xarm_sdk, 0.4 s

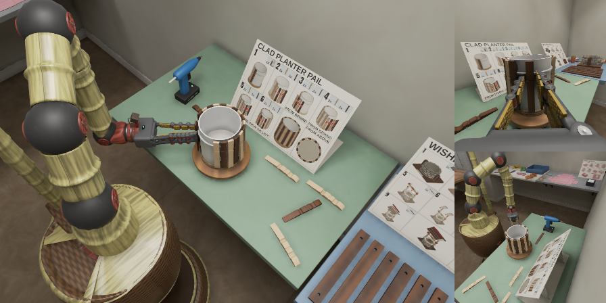R 404 57 151, 71 -71 0, -71 -71 0, 28. Base. Camera 23 -472 1001, 40 38 -83, 69 -72 0
arm.set_servo_cartesian([404.3, 56.6, 151.2, -88.7, -89.9, -136.4])
arm.set_gripper_position(177)
base.move(0.0, 0.0, 0.0)

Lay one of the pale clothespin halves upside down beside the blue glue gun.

arm.set_servo_cartesian([389.0, 72.2, 150.6, -73.9, -89.8, -151.3])
base.move(-0.1, 0.1, 0.0)
